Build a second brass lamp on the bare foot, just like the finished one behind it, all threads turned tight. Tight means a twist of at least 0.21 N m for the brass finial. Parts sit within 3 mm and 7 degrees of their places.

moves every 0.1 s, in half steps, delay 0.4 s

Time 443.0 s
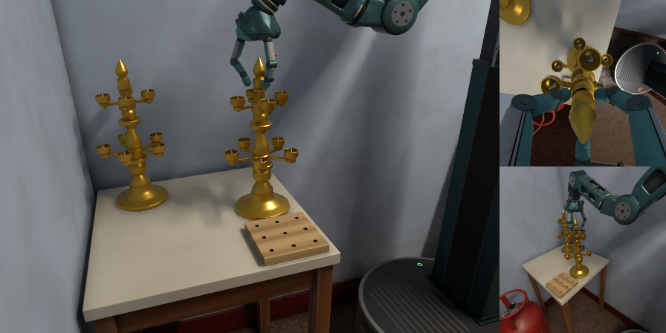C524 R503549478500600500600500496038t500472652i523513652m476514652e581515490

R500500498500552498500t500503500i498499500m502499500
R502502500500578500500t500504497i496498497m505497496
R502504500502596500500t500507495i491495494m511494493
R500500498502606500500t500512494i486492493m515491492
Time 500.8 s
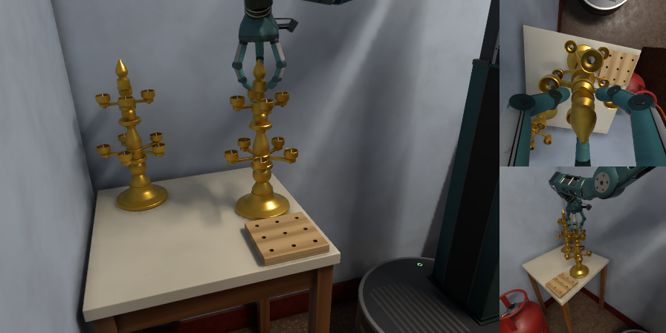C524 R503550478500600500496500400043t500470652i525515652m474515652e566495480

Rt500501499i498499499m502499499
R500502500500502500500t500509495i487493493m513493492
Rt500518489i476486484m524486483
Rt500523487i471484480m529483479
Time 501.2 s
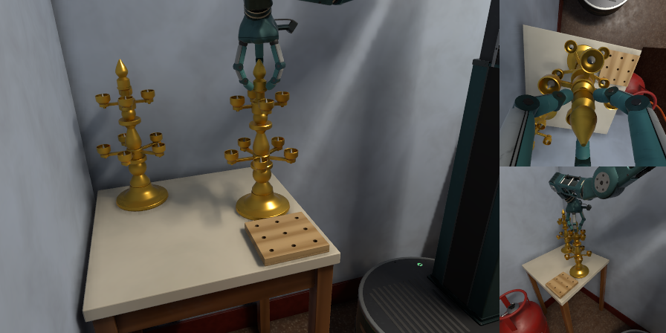C524 R503550478500600500496500400028t500479652i520512652m481511653e566495480

R500500500m528484481
Ri473484482
R500500500500492500500
R500500500500456500500
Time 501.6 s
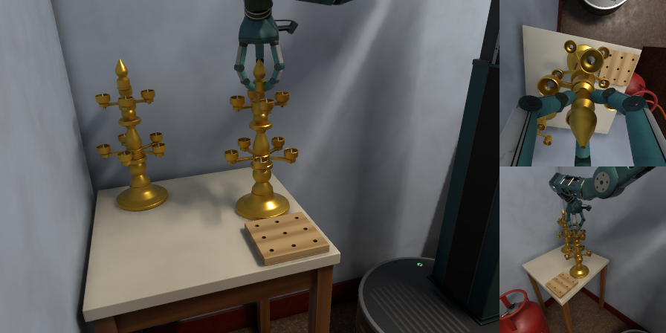C524 R503551478500600500495500400024t500480651i518511651m482510651e566495480

R500500500500416500500
R500500500500394500500
R500500498500388500500
R500500498500388500500
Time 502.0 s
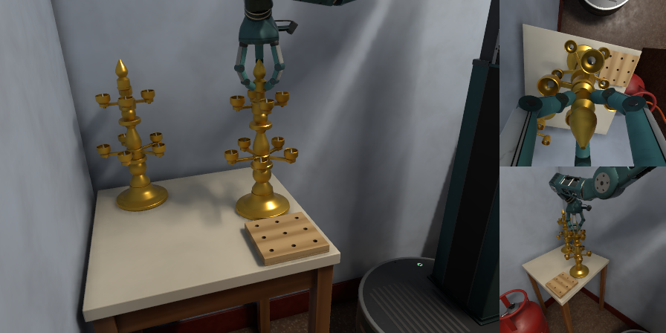C524 R503551478500600500507500400024t500481651i518511651m482510651e567498480

R502500498500388500500t500520489
R502500498500388500500
R502500498500394502500
R502498500500432502500
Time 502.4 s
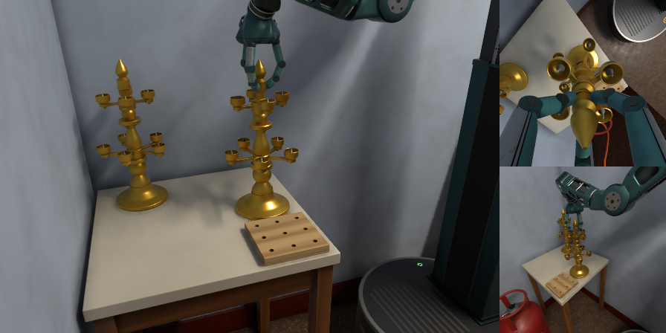C524 R503551478501600500580499440024t500482651i518510651m482511651e577510484

R504500500500472500500
hold
R504500500500500500500
hold
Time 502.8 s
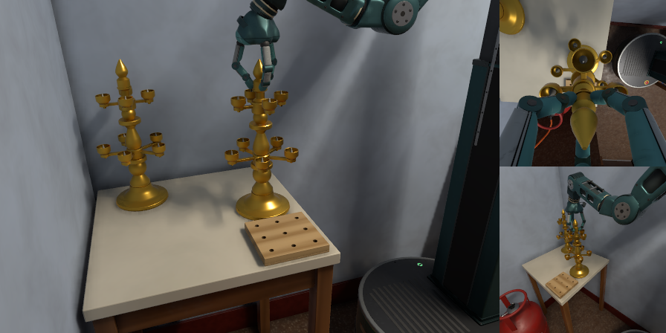C524 R503551478500600500600500494024t500482651i518510651m482511651e581515490

hold
R504496500t500515492i479489488m522487487
R504492500t500505498i492496497m508495497
Rt500499500i501500500m500500501
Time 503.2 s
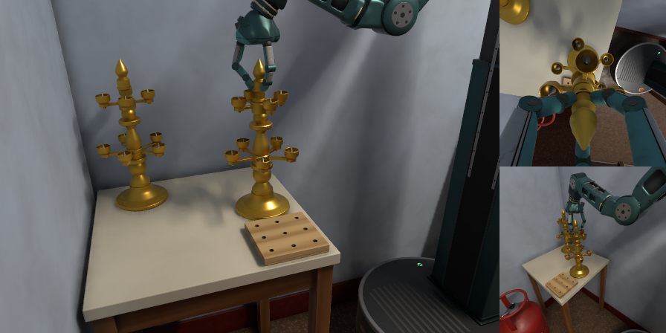C524 R503551478500600499600500496024t500482651i518510651m482511651e582516490

R504492498t500499500m499500500
Rt500499499i501501499m499500499
R502496500t500499499i501501499m499501499
Rt500496500i504502500m496502500
Rt500494501i505503501m496503501
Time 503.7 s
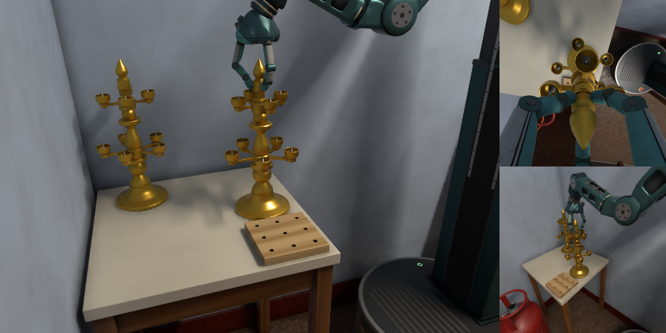C524 R503550478500600500600500496028t500479651i519511652m480512653e582515490

Rt500494501
R500500500500502500500m497501500
R500500500500518500500m498501500
R500500500500540500500i501501501
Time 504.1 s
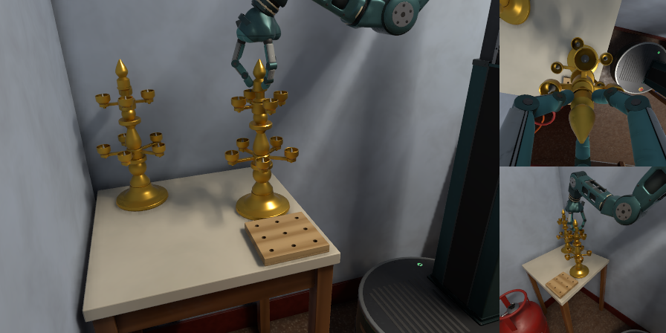C524 R503549478500600500600500496034t500475651i522513651m478513652e581515490

R500500500500572498500
R502500498500600498500
R500500498502612500500
R498500498502616500500
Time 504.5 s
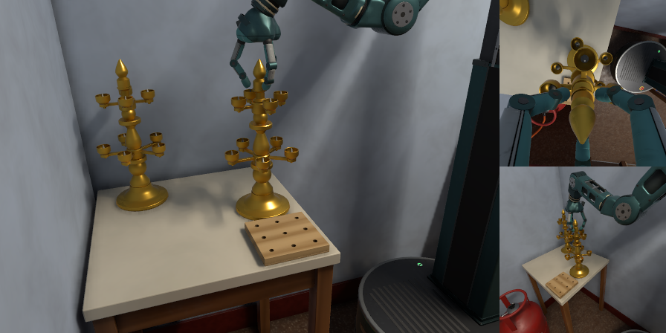C524 R503549478500600500599500487042t500471652i525514652m475515652e581515489

R498500500500616500500
R498498500500612500500
R500498502502588500500
R500498502502560500500
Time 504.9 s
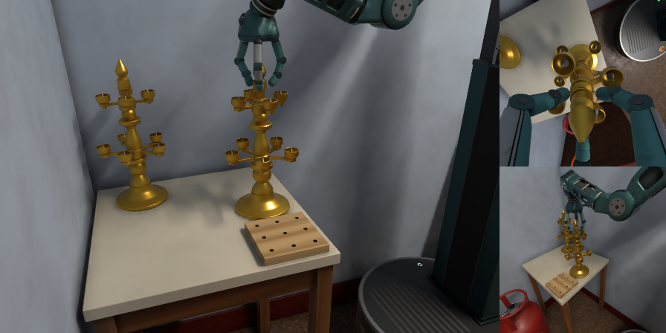C524 R503550478500600500560499420043t500471652i526515653m474515652e575508483

R500500500500530500500
hold
hold
R500500500500500500500
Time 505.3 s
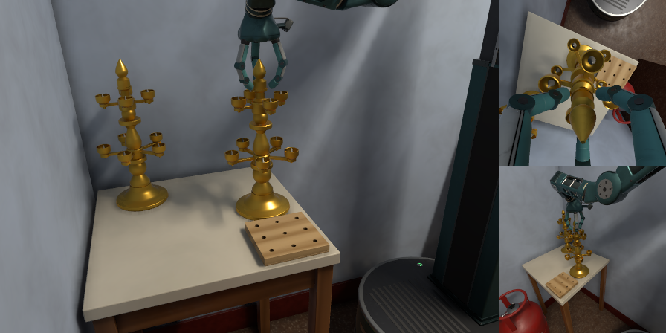C524 R503549478500600500504500400043t500471652i526515653m474515652e566497480

hold
hold
R500502500t500502500i497498500m502499500
R500504500t500507500i492496500m507496500
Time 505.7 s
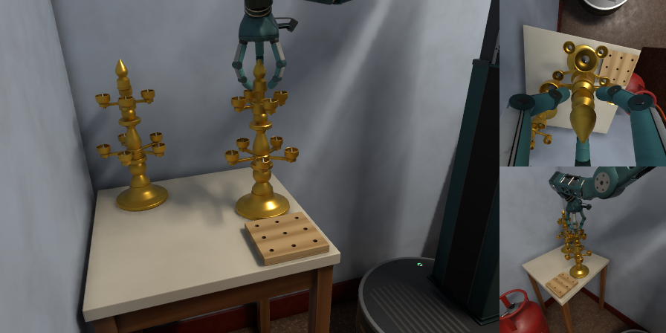C524 R503549478500600500496500400043t500471652i526515653m474515652e566495480

R500506498t500511500i489494500m510494500
R500506498t500511500i490494500m510494500
Rt500501499i496498498m503498498
Rt500509494i485491490m514492491
Rt500519489i474485482m525486483
Rt500517492i477487486m522487487
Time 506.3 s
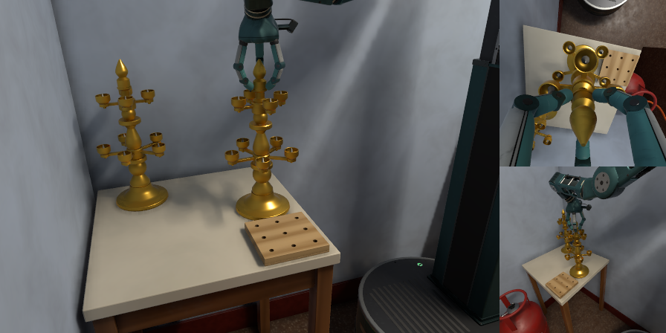C524 R503550478500600500496500400028t500478652i519511653m481511653e566495480

hold
Rt500518491i475486484m524486485
R498500500500494500500t500514493i480488488m520488488
R498500500500458500500
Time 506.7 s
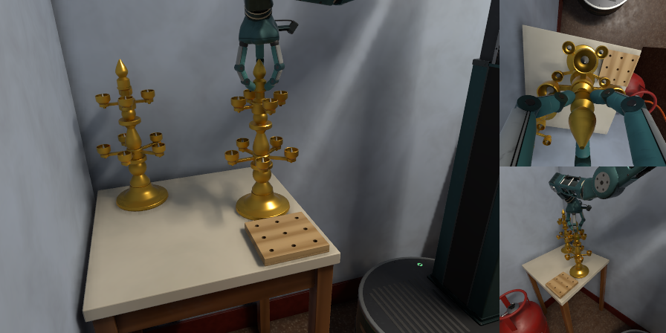C524 R503551478500600500496500400025t500480651i517510652m482510651e566495480

R498500500500416500500
R498500500500392500500t500517491i477487485m522487486
R498500498500388500500t500519490i474485483m525485484
R498500498500390502500t500516492i477487486m522487487
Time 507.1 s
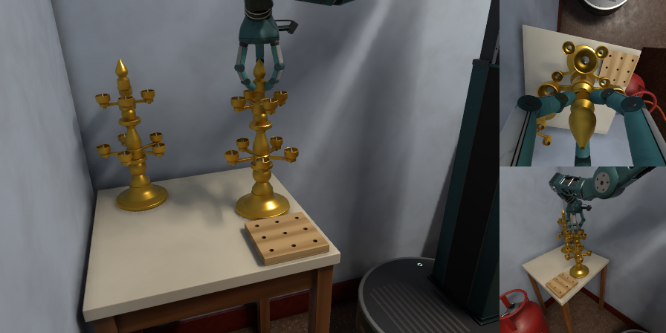C524 R503551478500600500500500400025t500480651i518510652m482510651e567498480

R500500498500398502500t500519490i474485483m525485484
R500498500500432502500t500521489i472484480m528484481
Rt500519490i474485483m525485484
Rt500516492i477487486m522487486
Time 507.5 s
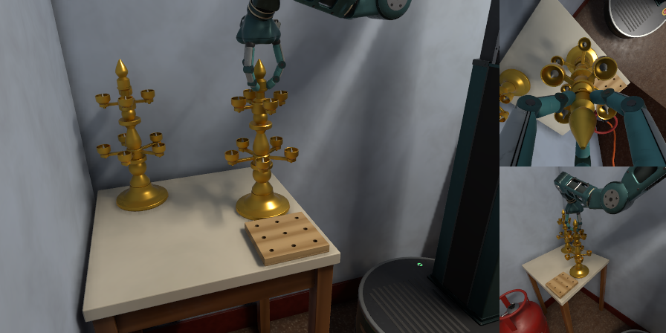C524 R503551478501600500574499433024t500480651i517510652m482510651e577510484

Rt500515493i478488487m521488488
Rt500512494i482490490m517490490
R500496498t500504498i494496497m506496497
R500492498t500499500i501500500m499500500
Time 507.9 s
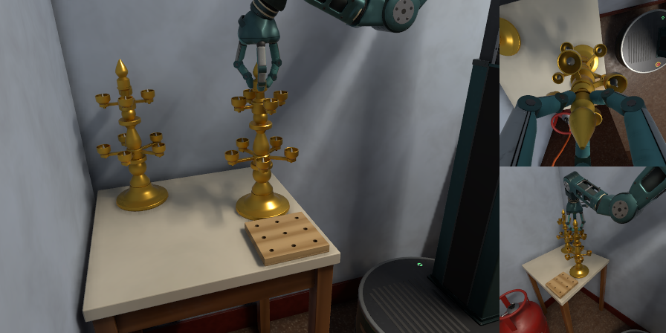C524 R503550478500600500591500458024t500480651i517510652m482510651e580514487

Rt500499500
R500492498t500499500i501501500m499501500
Rt500498500m499501500
Rt500495500i505503499m496502500
Rt500494500i506503499m495503500
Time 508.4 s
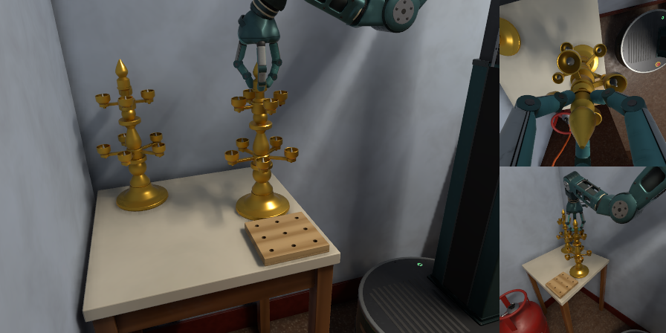C524 R503550478500600500591500458029t500478651i520511652m480511652e580513487

Rt500496501i505503500
R500502502t500498501m497502501
Rt500499501
R502502500
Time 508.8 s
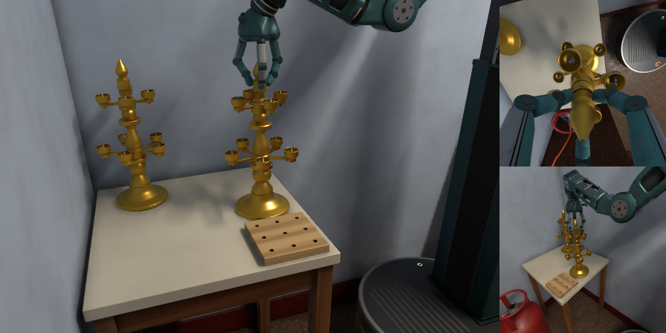C524 R503549478500600500591500458037t500473651i524514652m477513652e580513486

hold
hold
hold
R500480500
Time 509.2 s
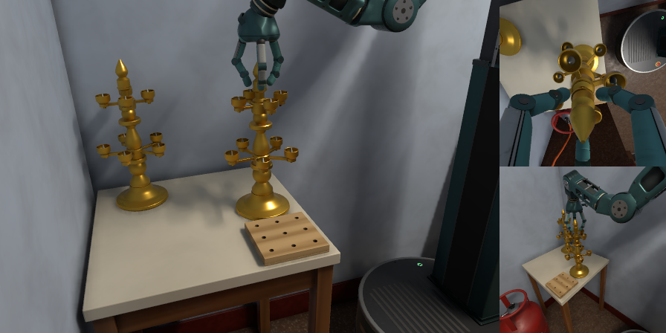C524 R503549478500600500591500458043t500471652i526515652m474515652e580513487

R500456502
R498430500
R500420500
R500426500500498502500
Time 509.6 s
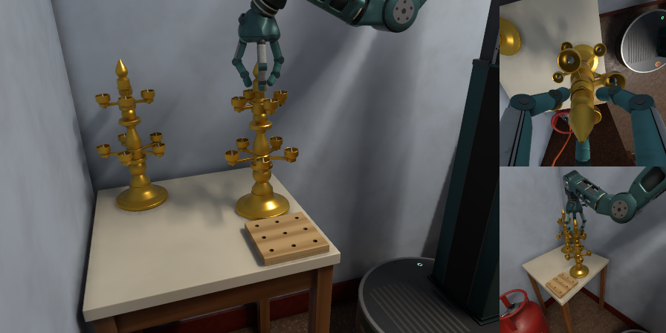C524 R503548478500600500591500458043t500471653i526515652m474515653e580513486

R504448502502498504500
R516468506504498516500
R530484511503498528500
R550506525507496534500
